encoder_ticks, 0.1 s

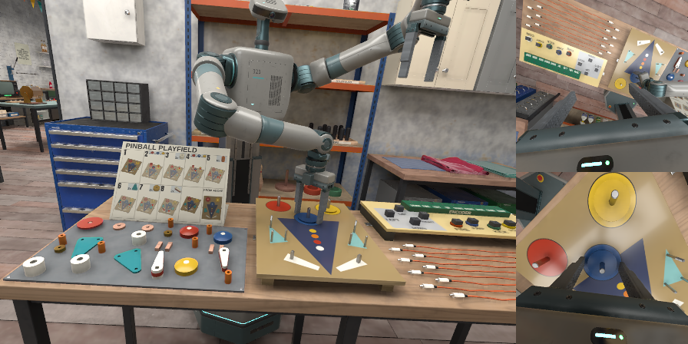R joints 71 20 -98 102 -111 80 -20, 524 -27 54, 0 0 -100, 97 26 0, 82. L joints 120 35 -98 83 -66 103 -131, 632 231 532, 0 0 -100, 0 -100 0, 128. Torso joints 833. Base. Camera 1130 -598 452, -82 48 -30, 48 87 7
2859,2272,931,3204,789,2956,1821,82,3418,2445,938,2995,1292,3217,562,128,833,0,0,2048

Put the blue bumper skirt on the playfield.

2899,2283,946,3243,828,2981,1839,82,3419,2445,939,2996,1293,3218,563,128,833,0,0,2048
